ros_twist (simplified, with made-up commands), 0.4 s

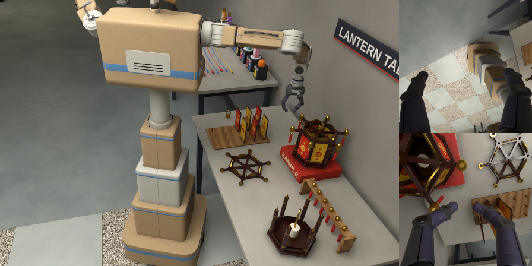R 138 -656 317, -1 0 -100, -17 99 0, 25, tips 0 -21 146, 0 20 147. L 354 282 571, 0 0 -100, 0 -100 0, 126, tips 0 75 146, 0 -74 147. Base. Camera -1302 -419 1231, 78 13 -62, 18 -98 2

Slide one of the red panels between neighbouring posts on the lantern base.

right_twist: {linear: {x: -0.002, y: -0.001, z: 0.000}, angular: {x: 0.00, y: 0.00, z: 0.00}}
right_gripper: {position: 0.025}
right_thumb: {thumb_x: 0.000, thumb_y: 0.000, thumb_z: 0.000}
right_index: {index_x: 0.000, index_y: 0.000, index_z: 0.000}
left_twist: {linear: {x: -0.001, y: -0.001, z: 0.001}, angular: {x: 0.00, y: 0.00, z: 0.00}}
left_gripper: {position: 0.126}
left_thumb: {thumb_x: 0.000, thumb_y: 0.000, thumb_z: 0.000}
left_index: {index_x: 0.000, index_y: 0.000, index_z: 0.000}
cmd_vel: {linear: {x: 0.143, y: 0.172}, angular: {z: 0.434}}
